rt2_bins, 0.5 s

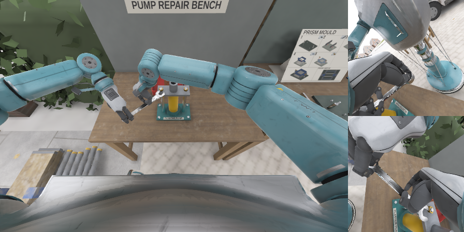R 452 129 216, -18 -14 -97, 63 75 -22, 0, tips 18 36 104, 19 56 107, 6 45 63. L 364 203 224, -13 -13 -98, 67 72 -18, 0, tips 17 -48 121, 22 -59 127, 2 -57 126. Base. Head 0 58. Camera 112 0 648, 53 0 -85, 0 -100 0

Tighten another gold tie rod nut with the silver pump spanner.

0 115 104 129 128 130 187 255 128 130 130 128 128 130 128 127 137 102 82 129 128 127 187 255 127 129 130 128 126 130 128 127 128 128 128 128 128 128
